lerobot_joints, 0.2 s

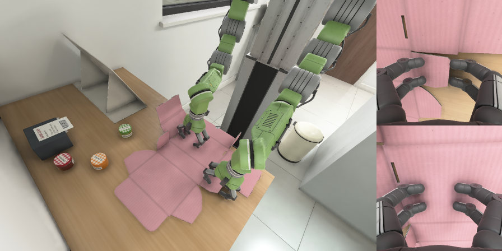R joints -18 14 22 62 139 120 67, 534 -51 1, 1 1 -100, 1 100 1, 46, tips 19 -30 131, 18 32 130, -18 31 131, -18 -31 131. L joints 0 38 23 19 160 97 59, 640 159 6, 0 -16 -99, 1 99 -16, 38, tips 18 23 128, 18 -31 131, -18 -31 131, -18 26 129. Torso joints 737. Base. Camera 981 203 619, -59 -37 -72, -63 77 11
{"right_j1.pos": -17.7, "right_j2.pos": 13.5, "right_j3.pos": 22.3, "right_j4.pos": 62.2, "right_j5.pos": 139.3, "right_j6.pos": 119.9, "right_j7.pos": 67.2, "right_grip.pos": 37, "right_thumb_x.pos": 18.8, "right_thumb_y.pos": -30.4, "right_thumb_z.pos": 130.7, "right_index_x.pos": 18.4, "right_index_y.pos": 31.8, "right_index_z.pos": 130.5, "right_middle_x.pos": -18.4, "right_middle_y.pos": 31.3, "right_middle_z.pos": 130.8, "right_ring_x.pos": -18.4, "right_ring_y.pos": -31.1, "right_ring_z.pos": 130.6, "left_j1.pos": 0.0, "left_j2.pos": 37.8, "left_j3.pos": 23.1, "left_j4.pos": 19.4, "left_j5.pos": 159.9, "left_j6.pos": 96.9, "left_j7.pos": 58.6, "left_grip.pos": 30, "left_thumb_x.pos": 18.0, "left_thumb_y.pos": 23.4, "left_thumb_z.pos": 128.4, "left_index_x.pos": 18.4, "left_index_y.pos": -31.0, "left_index_z.pos": 130.6, "left_middle_x.pos": -18.4, "left_middle_y.pos": -30.9, "left_middle_z.pos": 130.6, "left_ring_x.pos": -18.4, "left_ring_y.pos": 25.8, "left_ring_z.pos": 129.3, "t1.pos": 737.5, "forward.pos": 0.0, "left.pos": 0.0, "turn_left.pos": 0.0}

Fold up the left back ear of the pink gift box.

{"right_j1.pos": -17.8, "right_j2.pos": 14.1, "right_j3.pos": 20.4, "right_j4.pos": 61.0, "right_j5.pos": 140.5, "right_j6.pos": 117.2, "right_j7.pos": 69.0, "right_grip.pos": 46, "right_thumb_x.pos": 18.0, "right_thumb_y.pos": -30.4, "right_thumb_z.pos": 132.7, "right_index_x.pos": 18.4, "right_index_y.pos": 42.4, "right_index_z.pos": 136.3, "right_middle_x.pos": -18.4, "right_middle_y.pos": 30.5, "right_middle_z.pos": 131.6, "right_ring_x.pos": -18.4, "right_ring_y.pos": -34.1, "right_ring_z.pos": 132.6, "left_j1.pos": -0.2, "left_j2.pos": 40.0, "left_j3.pos": 20.1, "left_j4.pos": 18.8, "left_j5.pos": 161.8, "left_j6.pos": 95.1, "left_j7.pos": 59.2, "left_grip.pos": 34, "left_thumb_x.pos": 18.0, "left_thumb_y.pos": 29.4, "left_thumb_z.pos": 130.4, "left_index_x.pos": 18.4, "left_index_y.pos": -31.3, "left_index_z.pos": 130.5, "left_middle_x.pos": -18.4, "left_middle_y.pos": -31.1, "left_middle_z.pos": 130.7, "left_ring_x.pos": -18.4, "left_ring_y.pos": 30.9, "left_ring_z.pos": 131.1, "t1.pos": 736.4, "forward.pos": 0.0, "left.pos": 0.0, "turn_left.pos": 0.0}
